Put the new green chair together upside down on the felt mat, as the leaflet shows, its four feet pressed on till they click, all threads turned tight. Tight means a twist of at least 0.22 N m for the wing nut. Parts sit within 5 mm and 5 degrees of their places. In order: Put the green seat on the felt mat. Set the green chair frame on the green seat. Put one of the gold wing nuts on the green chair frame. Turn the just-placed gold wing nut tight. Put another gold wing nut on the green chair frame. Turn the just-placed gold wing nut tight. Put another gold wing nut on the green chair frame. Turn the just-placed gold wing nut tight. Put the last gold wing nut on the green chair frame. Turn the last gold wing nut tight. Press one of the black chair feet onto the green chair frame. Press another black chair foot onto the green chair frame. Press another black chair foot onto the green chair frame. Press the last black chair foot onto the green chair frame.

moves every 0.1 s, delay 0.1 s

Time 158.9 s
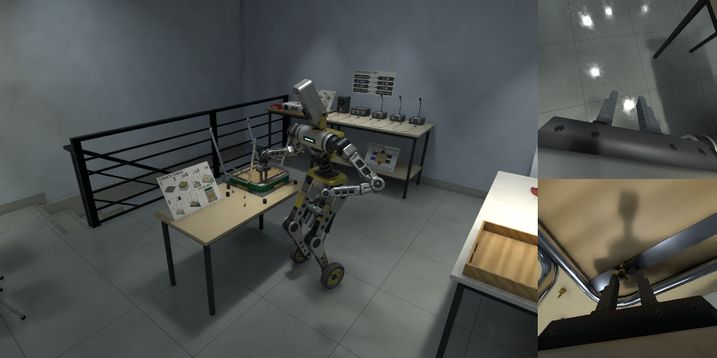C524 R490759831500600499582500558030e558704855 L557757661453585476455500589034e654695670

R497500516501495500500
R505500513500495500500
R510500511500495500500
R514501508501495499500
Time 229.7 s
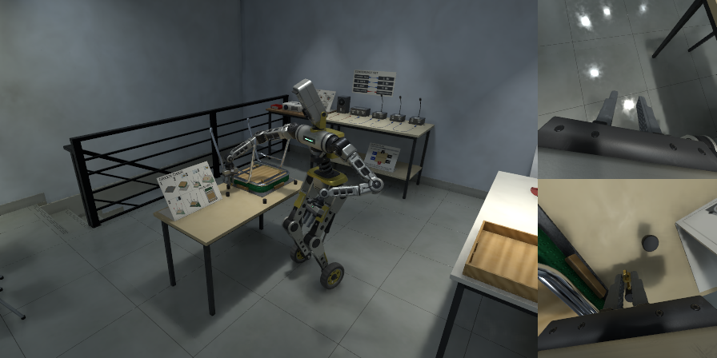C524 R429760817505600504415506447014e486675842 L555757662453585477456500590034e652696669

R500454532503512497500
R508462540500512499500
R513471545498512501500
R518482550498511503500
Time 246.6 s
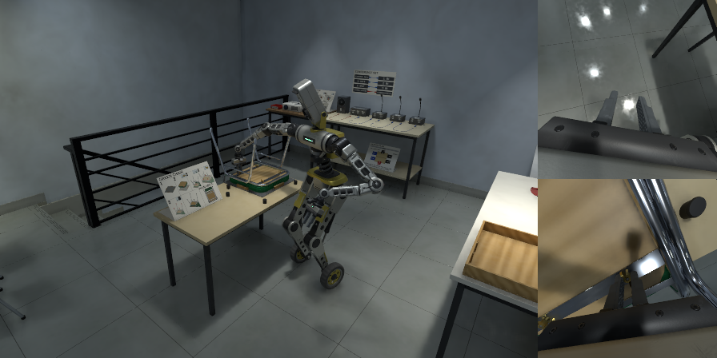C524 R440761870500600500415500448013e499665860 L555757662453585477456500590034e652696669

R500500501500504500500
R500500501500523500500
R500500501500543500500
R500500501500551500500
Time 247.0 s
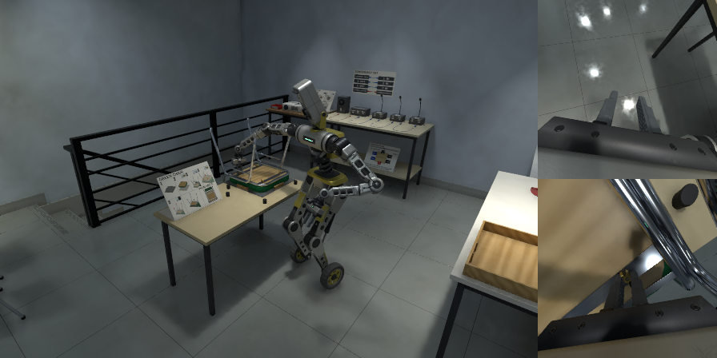C524 R440761870500600500405500470013e499665860 L555757662453585477456500590034e652696669

R500500501500552500500
R500500501500547499500e496497497
R500500501500541499500
R500500501500538500500
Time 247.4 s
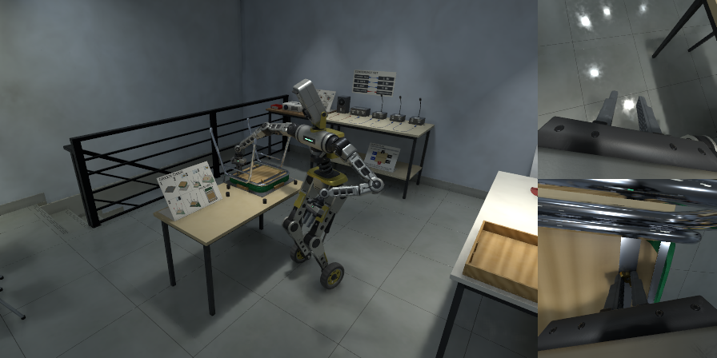C524 R440761870500600500409500542013e498664859 L555757662453585477456500590034e652696669

R500500501500535500500
R500500501500522500500
hold
R500499501501503500500
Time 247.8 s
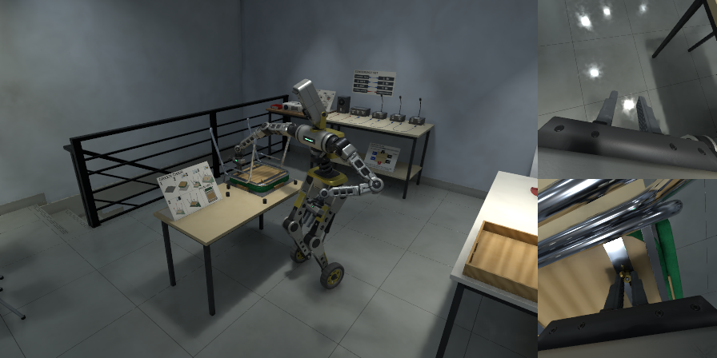C524 R440761870500600500432500573013e498664859 L555757662453585477456500590034e652696669

hold
hold
R500499501500499500500
R500499501500497500521
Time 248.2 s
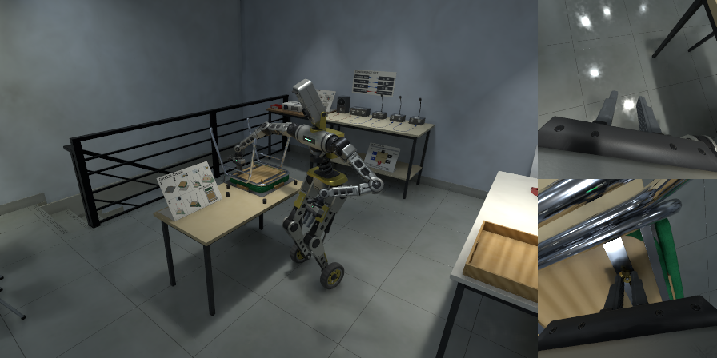C524 R440761870500600500433500574013e498664859 L555757662453585477456500590034e652696669

hold
hold
hold
R500499499
R501488499
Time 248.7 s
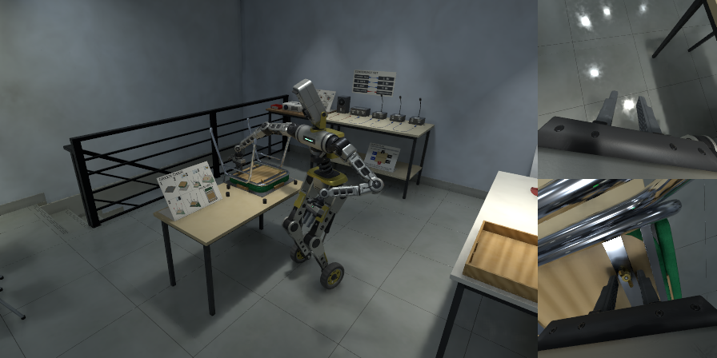C524 R440761870500600500431500572034e498664859 L555757662453585477456500590034e652696669

R503476499500497499500
R515475497500488495500
R529482495499478491503
R537491494499472488500
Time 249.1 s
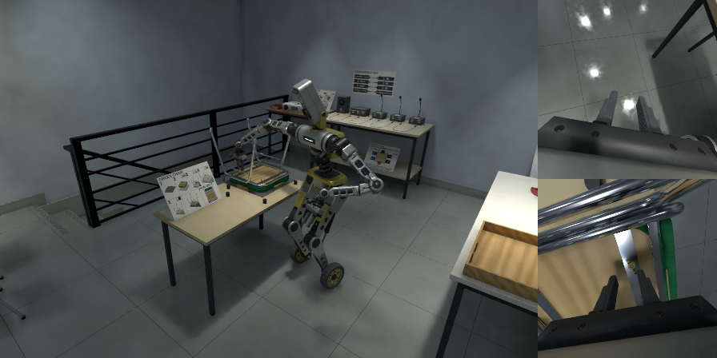C524 R447751869507600500419505559037e502655864 L555757662453585477456500590034e652696669

R540497493499470487500
R542500492498469487500
R543500493497469487500
R542498493497470486500
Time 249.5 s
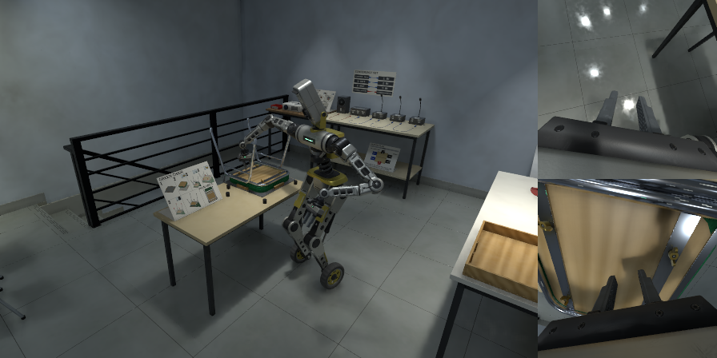C524 R463751866523597505405521521037e505651866 L555757662453585477456500590034e652696669

R542497492497470486504
R542497492496470486500
R542497493496470486500
R542497493496471486500
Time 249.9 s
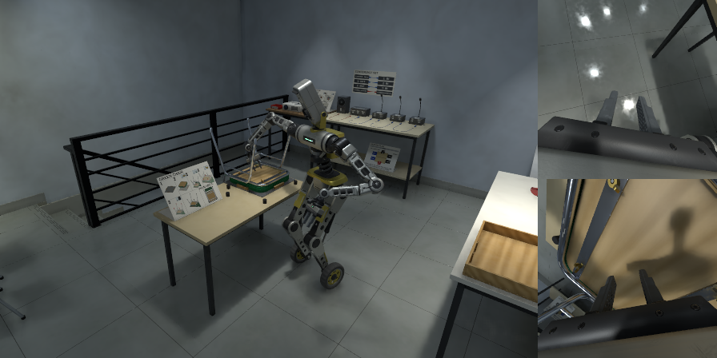C524 R484749863540590516415543469041e508646867 L555757662453585477456500590034e652696669

R542496493495471486503
R541496493495471485500
R541497493495471484500
R540498493494471484500
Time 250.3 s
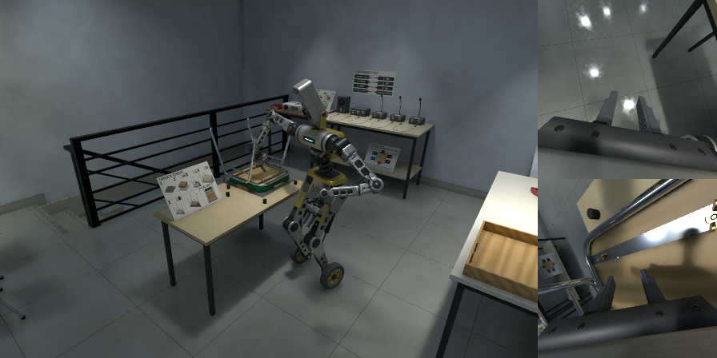C524 R501748860548583529444554438044e509643868 L555757662453585477456500590034e652696669

R539499493494472484503
R538500493495472484500
R537501494494472484500
R537502495494472484500
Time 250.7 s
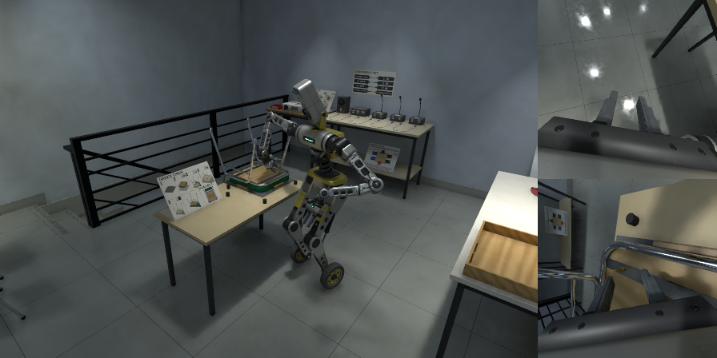C524 R518748857551574544491556418047e508645867 L555757662453585477456500590034e652696669

R536504496495472483500
R534506496495472483500
R532508496494472483500
R531510496494472483500
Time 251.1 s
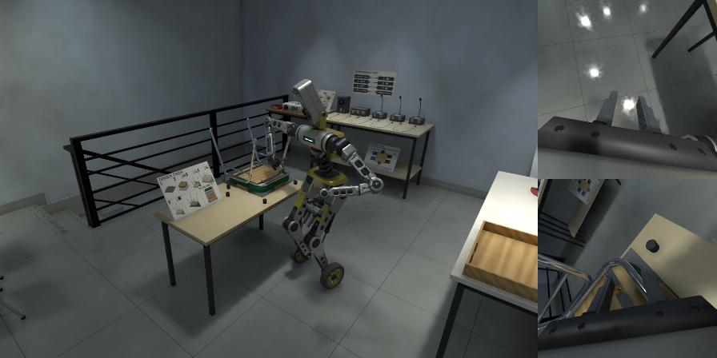C524 R534750856546565560541545420047e504654865 L555757662453585477456500590034e652696669

R530513498495472483500
R527516499496472483500
R525518499497472483500
R524521500497472483500e503547482
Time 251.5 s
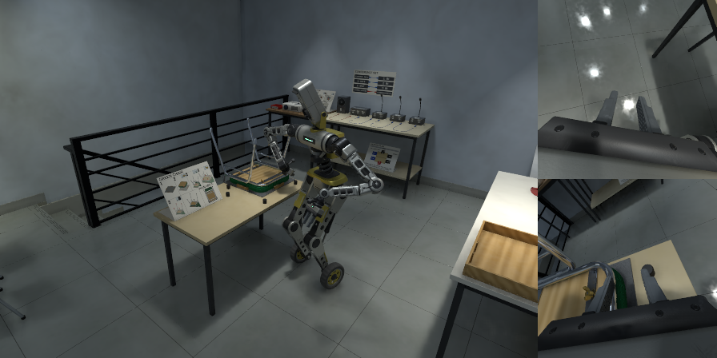C524 R546756855533559573580523445047e503671862 L555757662453585477456500590034e652696669

R522524501497473484500
R515521501498478488500
R510516501499485492500
R505509500500493496500
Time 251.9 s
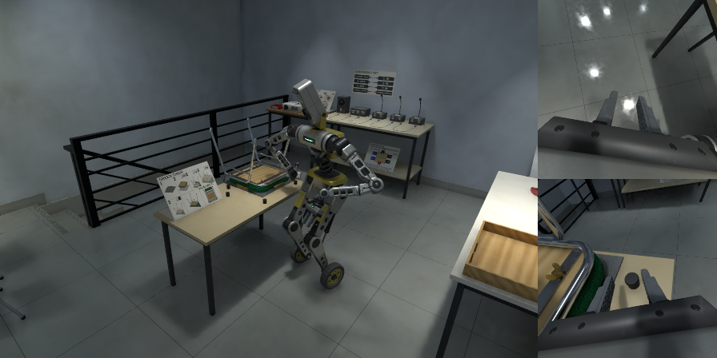C524 R555765855517556581598502478047e506690854 L555757662453585477456500590034e652696669

R501502500500498499500
R500500500
R500500500
R500501501
R500506504
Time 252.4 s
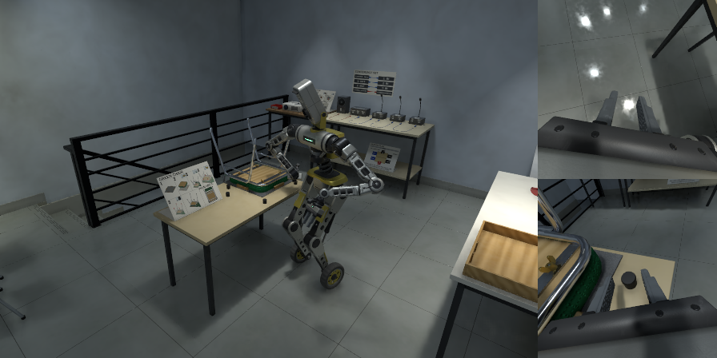C524 R556767855514556582598500483047e507694852 L555757662453585477456500590034e652696669

R501513508
R501515509
R501514508
R502512506
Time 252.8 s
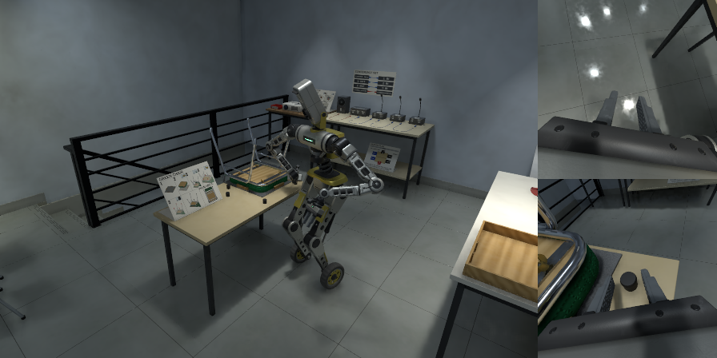C524 R556771858515556582598500482047e508695852 L555757662453585477456500590034e652696669

R501511505
R500506503
hold
R500500500
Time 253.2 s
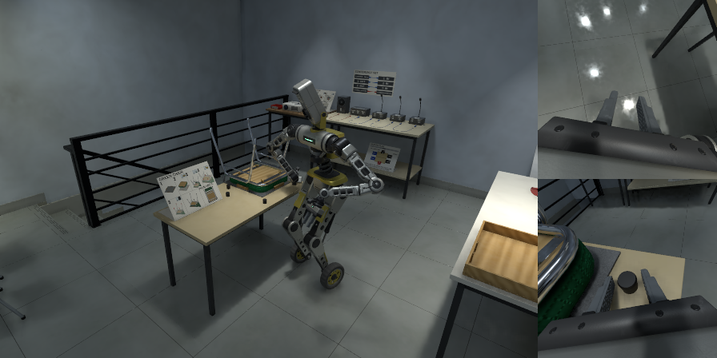C524 R556776861515556582598500482047e509696851 L555757662453585477456500590034e652696669

R500500500500500500460
R500500500500500500460
R500500500500500500467
hold
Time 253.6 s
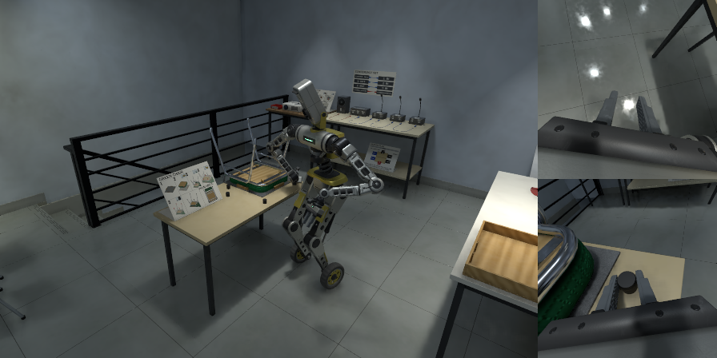C524 R556776861515556582598500482029e509696851 L555757662453585477456500590034e652696669

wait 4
R499488500
R498476500500501501500
R492470500500505504500
R485468500500509508500
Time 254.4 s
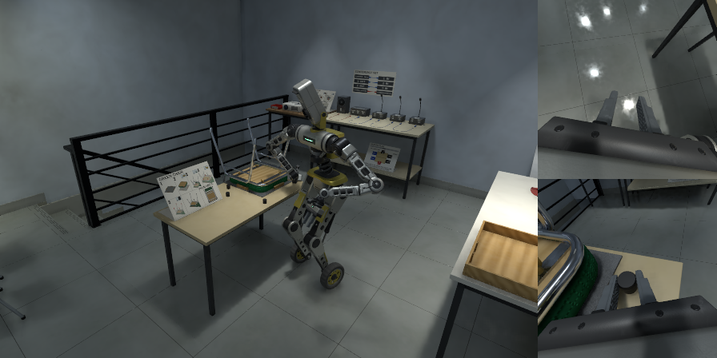C524 R555769860515557581598501481029e506690855 L555757662453585477456500590034e652696669

R475468500499516514500
R466470500499521519500
R463473501500523522500
R463476502500523523500
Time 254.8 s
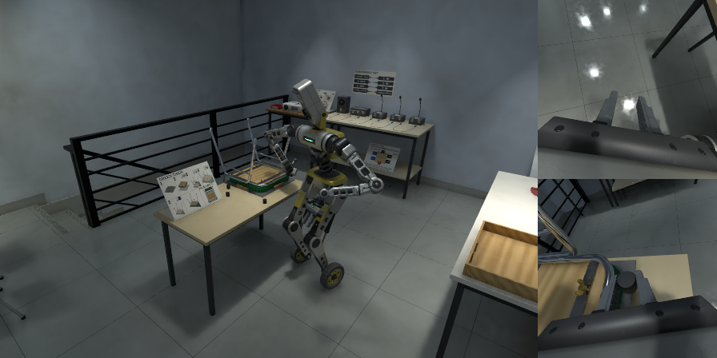C524 R545757860521561576589520460029e503673861 L555757662453585477456500590034e652696669

R464479502500522522500
R464481502500522522500
R465483502500522523500
R466484502501522523500
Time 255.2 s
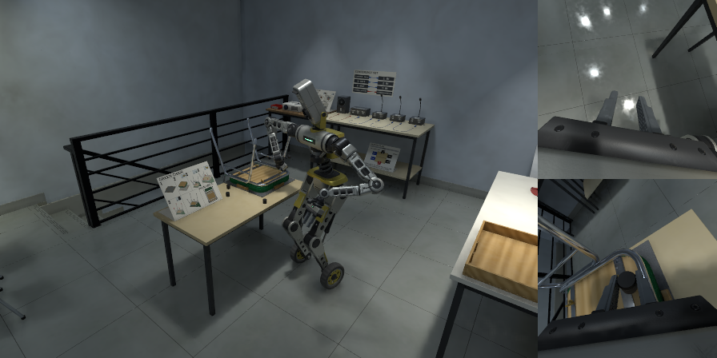C524 R529747861524569568558546433029e506651866 L555757662453585477456500590034e652696669

R466485503500522523500
R467486504500522523500
R467486504500522523500
R467487504499522523500
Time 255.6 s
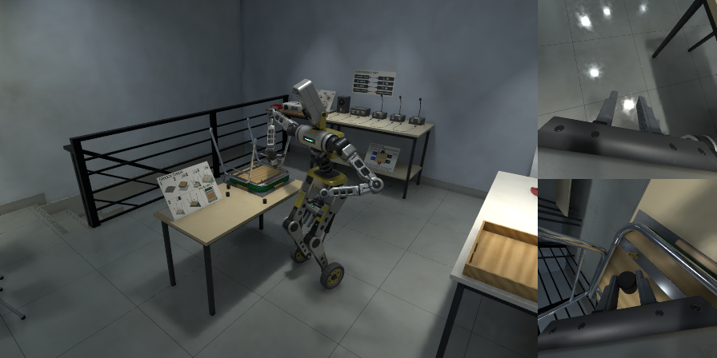C524 R514740862520577560513559420029e512637868 L555757662453585477456500590034e652696669

R468488504498522523500
R468488504498522523500
R468488504497522523500e517492504
R468489504496523522500e517495505
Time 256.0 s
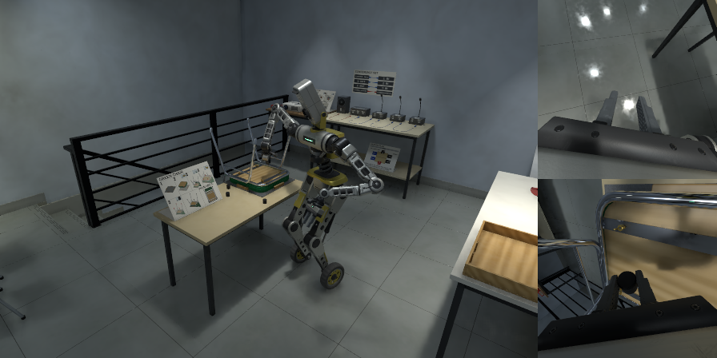C524 R499734863510584553465553423029e519630869 L555757662453585477456500590034e652696669

R469489504496523522500e515497504
R469489504496522522500
R468488505495522522500
R469488505494522522500
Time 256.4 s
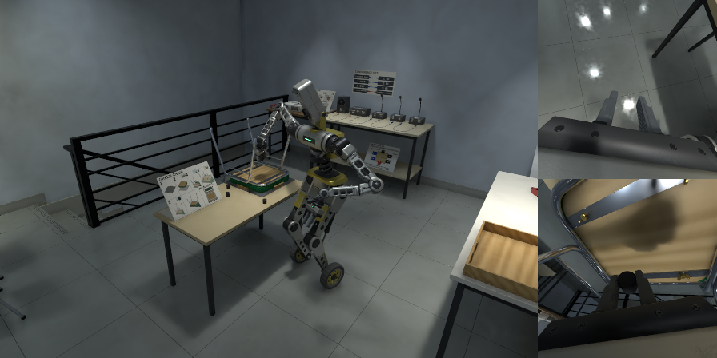C524 R485729865498589546425529440029e526628871 L555757662453585477456500590034e652696669

R469487505493522522500
R469487504493522522500
R469486504492522521500
R469485505491522521500e510509505
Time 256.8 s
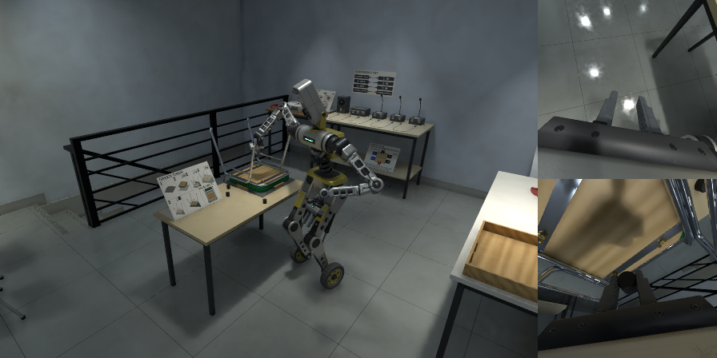C524 R471723867482590540405495469029e530629872 L555757662453585477456500590034e652696669

R469485505490522521500
R469484504489522521500
R469482504488522521500
R469482504488521520500
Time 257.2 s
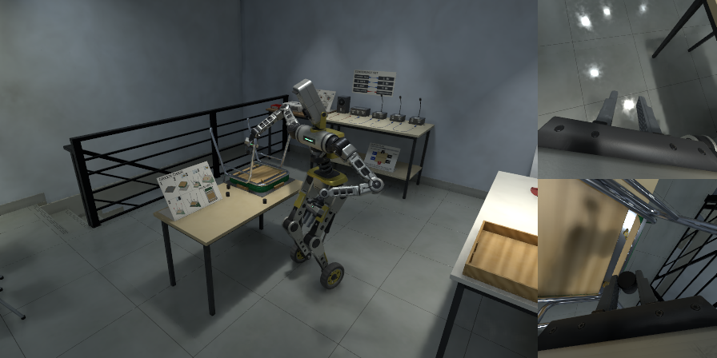C524 R457716869466588534408462506029e534633874 L555757662453585477456500590034e652696669

R469481504487521520500
R469479504486521519500
R469477504485521519500
R468476504485521519500e495515502
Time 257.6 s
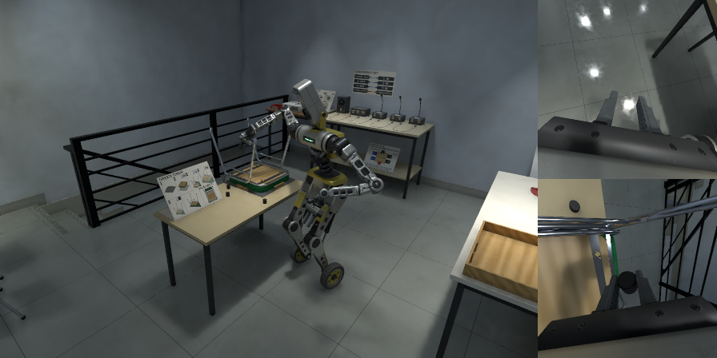C524 R443708871451582530431443544029e534637875 L555757662453585477456500590034e652696669

R468474504485521519500
R469472504484521518500
R469470504483520518500
R468468503482520518500
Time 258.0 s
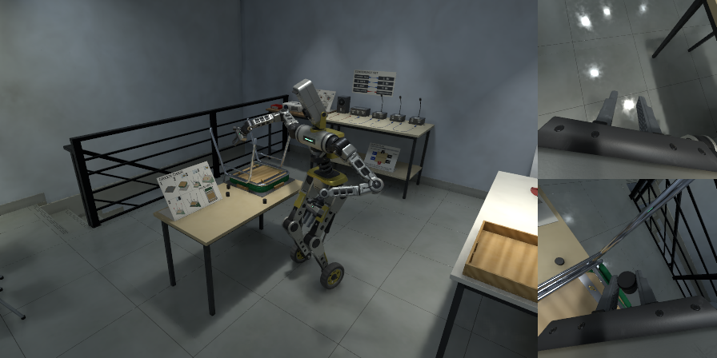C524 R429696872439574529468443575029e531643876 L555757662453585477456500590034e652696669

R467466503482520517500
R467463503482520517500
R467460503482520517500
R467458502482520516500
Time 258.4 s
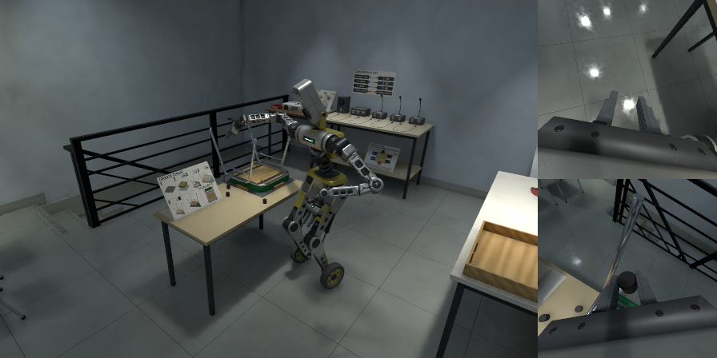C524 R414681874430565530507464593029e523647874 L555757662453585477456500590034e652696669

R469460502483519514500
R474464501486516512500
R483475501491510509500
R491486501495506505500
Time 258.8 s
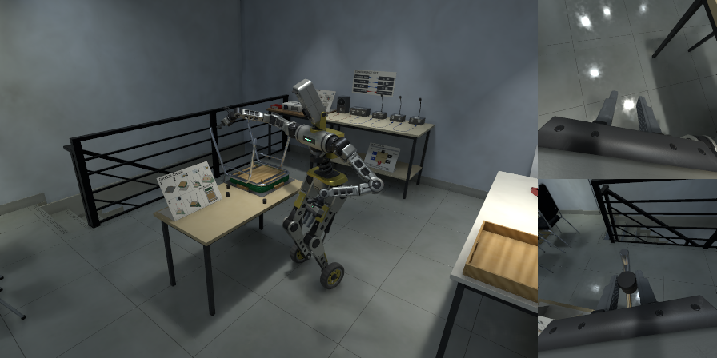C524 R401663875426558535538494592029e510650869 L555757662453585477456500590034e652696669

R496494500
R499498499
hold
hold
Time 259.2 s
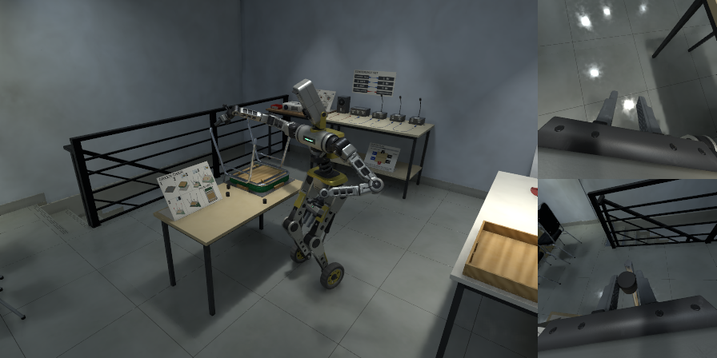C524 R398660874425556536543500590029e507650867 L555757662453585477456500590034e652696669

R491501505
R481502510
R476503511
R477503512
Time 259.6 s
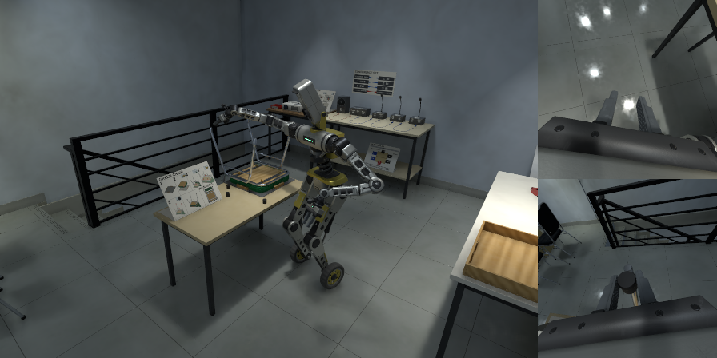C524 R394660877426556536543500590029e504651865 L555757662453585477456500590034e652696669

R479504511500500501500
R483506509
R490509506
R496511503
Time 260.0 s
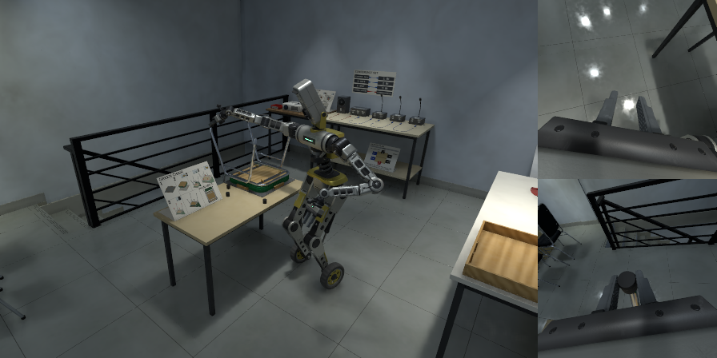C524 R385662882425556536543500590029e495652858 L555757662453585477456500590034e652696669

R499512501
R500511500
R500507500
hold
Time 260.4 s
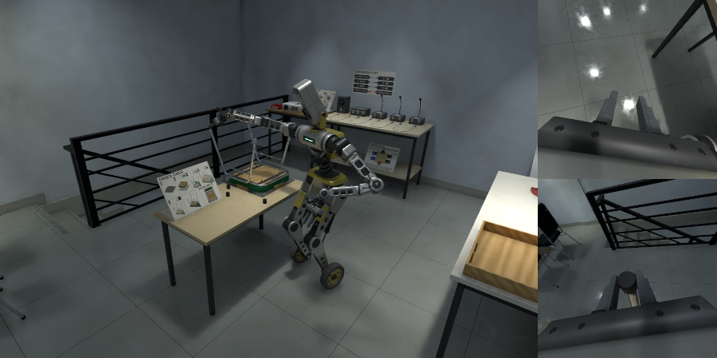C524 R384667882425556536543500590029e495653858 L555757662453585477456500590034e652696669

hold
R500504500
R500507500
R500508500
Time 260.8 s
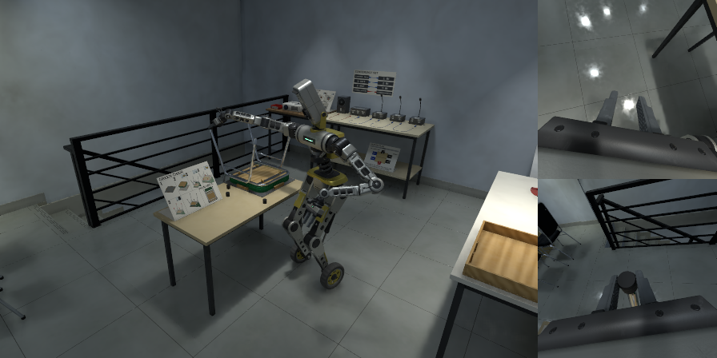C524 R384668882425556536543500590029e496653858 L555757662453585477456500590034e652696669

R500509500
R500512501
R500515501
R500515501
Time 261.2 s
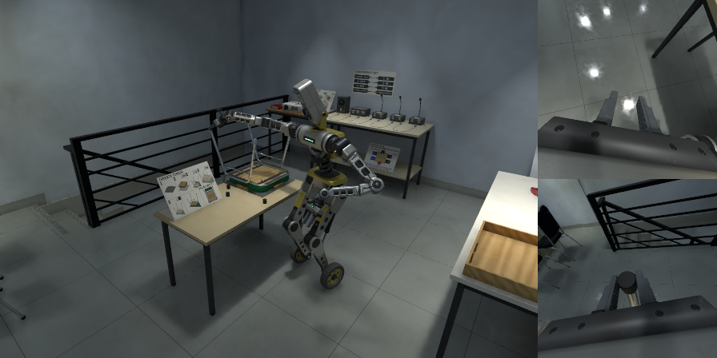C524 R384669882424554536543501590029e496653859 L555757662452585477456500590034e652696669

hold
hold
R500510501
R500505501
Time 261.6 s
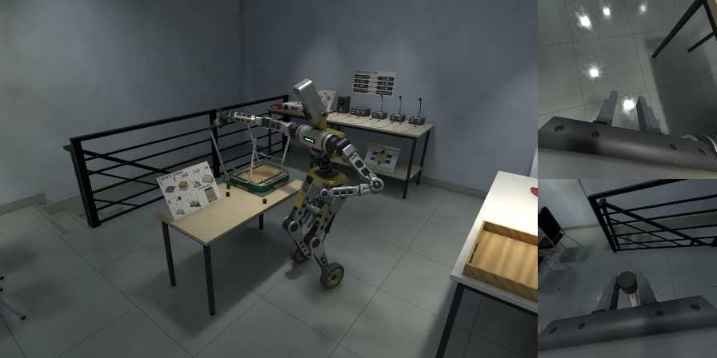C524 R384669882423553536543501590029e497653859 L555757662452585477456500590034e652696669

R500501501
R500497501
R500496501
hold
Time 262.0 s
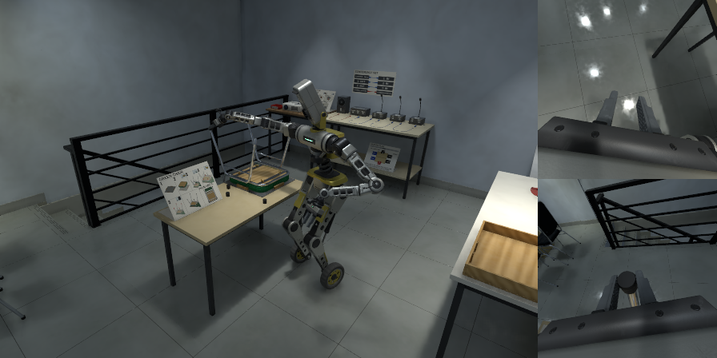C524 R384669882425556536543500590029e496653858 L555757662453585477456500590034e652696669

hold
R500497501
R500498501501500501519
hold
R500500500500500500500
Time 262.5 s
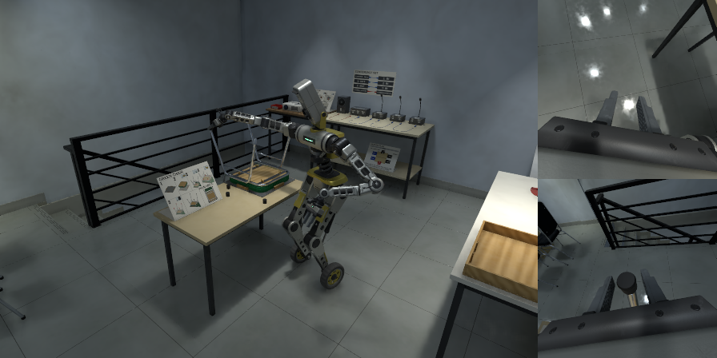C524 R384669882425556536543500590048e496653858 L555757662453585477456500590034e652696669

hold
R500498499
R505489497
R511484493499501499500
R516502489494505495500
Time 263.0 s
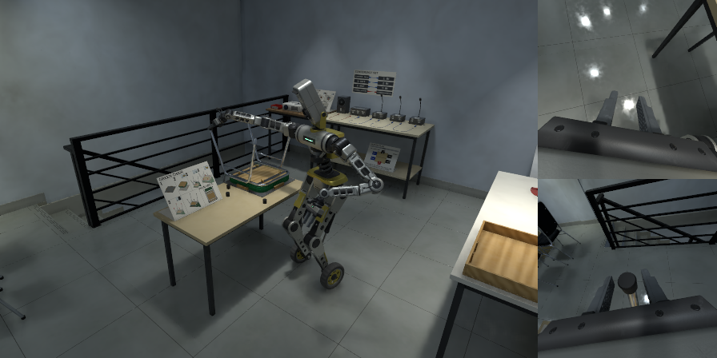C524 R385667882425556536543500590048e496652859 L555757662453585477456500590034e652696669

R517527485489509491500
R516547483488512489500
R515556482488514489500
R515558479489514489500
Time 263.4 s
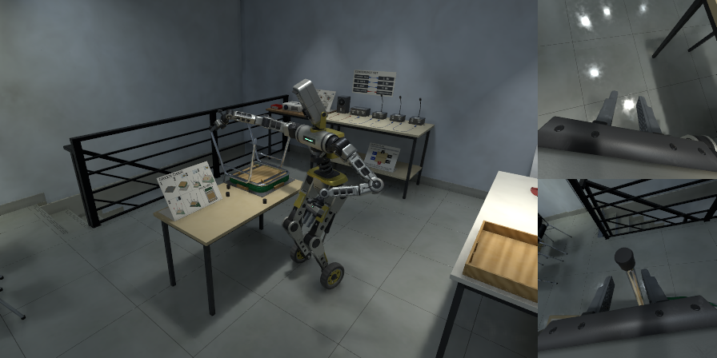C524 R392676876437569536554506584048e497653860 L555757662453585477456500590034e652696669

R515557476490514489500e490506492
R513554472491514490500e487507488
R510552469493513492500e485509485
R509550466494510493500
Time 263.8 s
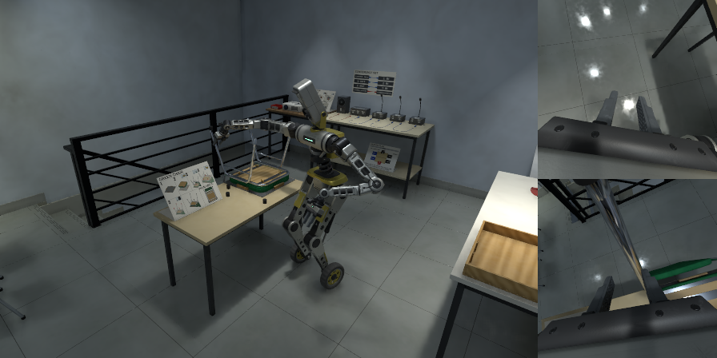C524 R399702865457583536572508569048e493656856 L555757662453585477456500590034e652696669

R508549464495509494500
R509549465496507495500
R510550467497506496500
R513550470497505497500
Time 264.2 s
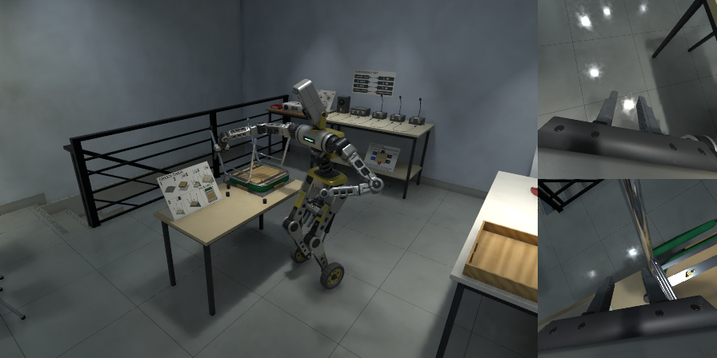C524 R403727848471589535583505556048e486664847 L555757662453585477456500590034e652696669

R516551473498505497500
R520552478498505497500
R524552483498504497500
R526548488498504497500
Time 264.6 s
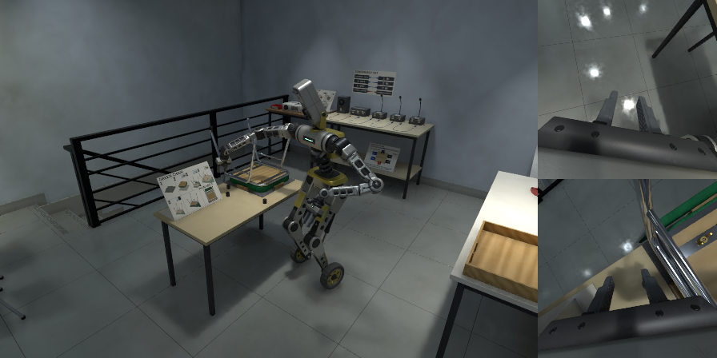C524 R410747838477591534587503550048e485670842 L555757662453585477456500590034e652696669

R526541492499504497500
R519529495499503498500
R512516498499502499500
R506507500
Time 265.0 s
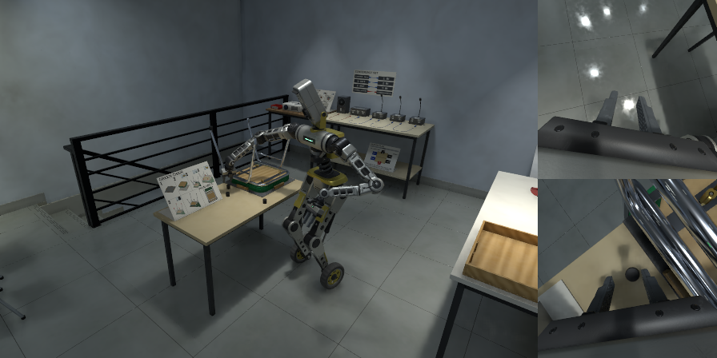C524 R420765834483593534589500545048e486677840 L555757662453585477456500590034e652696669

hold
R500500500
hold
R500501500
R499508502
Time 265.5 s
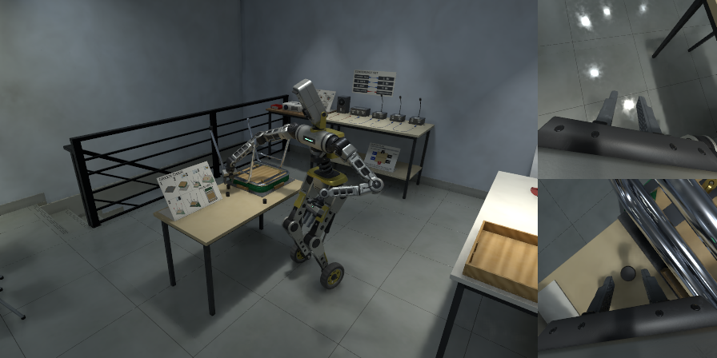C524 R422767834483593533590500544048e486677841 L555757662453585477456500590034e652696669

R499515504
R498517504
R498515503
R499513503
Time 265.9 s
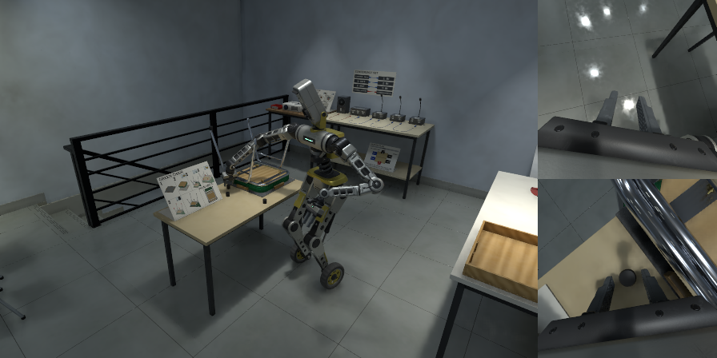C524 R421773835483593533590500544048e486680838 L555757662453585477456500590034e652696669

R499512502
R499507501
hold
hold
